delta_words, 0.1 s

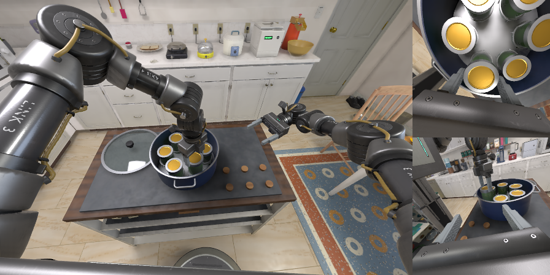R 218 467 452, -89 21 -40, -41 0 91, 92. L -49 517 364, 0 100 0, 65 0 76, 72. Camera 685, 0 73 68, 100 0 0

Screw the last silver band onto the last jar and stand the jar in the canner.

R right 0 L up 2 close 9
